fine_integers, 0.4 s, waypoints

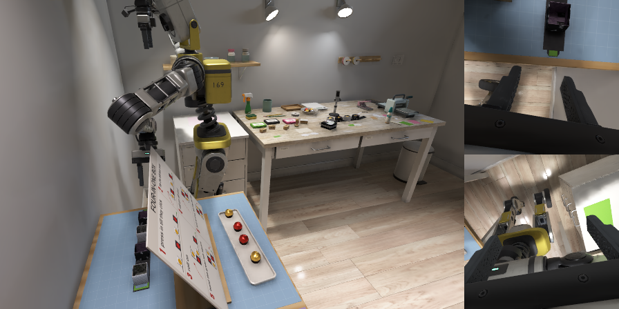R 229 -170 1310, 0 0 -100, 0 -100 0, 110. L 218 312 867, 1 45 -89, 100 -2 0, 52. Base. Camera 28 1136 1372, -13 -89 -44, -99 14 -1
22864,-17024,131019,-31408,33,28,11000,21783,31173,86743,-19778,-19433,-4736,5218,0,0,0

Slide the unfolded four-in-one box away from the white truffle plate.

22775,-17021,130970,-31411,33,9,11000,21821,31156,86799,-19882,-19357,-4764,5218,8737,580,1133
